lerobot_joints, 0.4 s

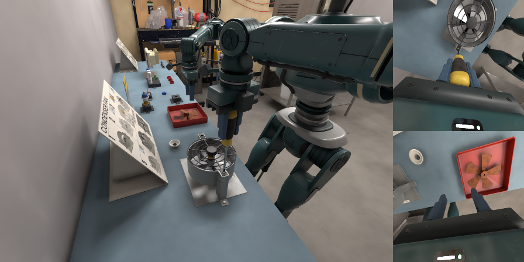R joints 102 62 -107 115 -88 82 53, 410 -273 180, 0 -1 -100, -2 -100 1, 58. L joints 105 42 -96 107 -78 90 -13, 434 159 258, 0 -2 -100, -97 -23 0, 29. Torso joints 444. Base. Camera 623 483 508, -26 -79 -56, -95 31 0
{"right_j1.pos": 102.4, "right_j2.pos": 61.8, "right_j3.pos": -106.9, "right_j4.pos": 114.9, "right_j5.pos": -87.6, "right_j6.pos": 82.5, "right_j7.pos": 53.0, "right_grip.pos": 53, "left_j1.pos": 105.0, "left_j2.pos": 42.3, "left_j3.pos": -96.3, "left_j4.pos": 106.7, "left_j5.pos": -77.9, "left_j6.pos": 89.6, "left_j7.pos": -12.9, "left_grip.pos": 26, "t1.pos": 443.6, "forward.pos": 0.0, "left.pos": 0.0, "turn_left.pos": 0.0}

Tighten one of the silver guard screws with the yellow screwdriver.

{"right_j1.pos": 102.4, "right_j2.pos": 61.7, "right_j3.pos": -106.8, "right_j4.pos": 114.8, "right_j5.pos": -87.6, "right_j6.pos": 82.5, "right_j7.pos": 53.0, "right_grip.pos": 53, "left_j1.pos": 102.5, "left_j2.pos": 42.1, "left_j3.pos": -93.9, "left_j4.pos": 105.6, "left_j5.pos": -78.3, "left_j6.pos": 91.6, "left_j7.pos": -68.9, "left_grip.pos": 0, "t1.pos": 443.3, "forward.pos": 0.0, "left.pos": 0.0, "turn_left.pos": 0.0}
